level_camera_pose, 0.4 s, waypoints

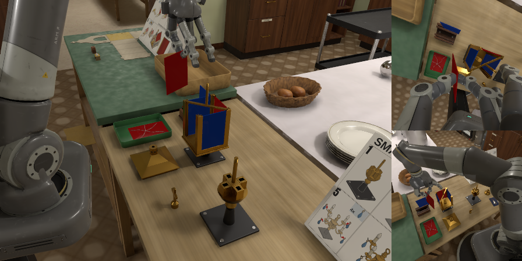R -35 360 970, 3 100 -2, 67 -3 -74, 0, tips 0 -11 175, 30 100 174, 0 8 177, -30 96 176. Camera 1456, 1 56 83, 100 -2 0
R491590492503600498567497426000t500500500i500500500m500500500r500500500

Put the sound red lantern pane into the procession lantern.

R490587476499600494508494400001t500527484i500496502m500458471r500499501
